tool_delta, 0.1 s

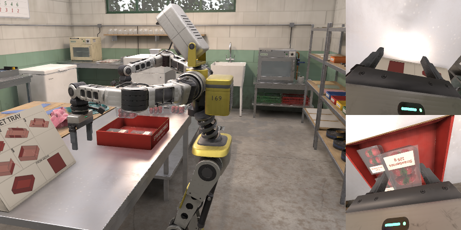R -258 426 1730, 1 100 0, 25 0 97, 81. L -360 434 1197, 0 100 0, -26 0 -97, 101. Base. Camera 586, 0 26 97, 100 0 0

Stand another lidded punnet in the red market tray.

R511480513501501500498 L500500500 B500500500
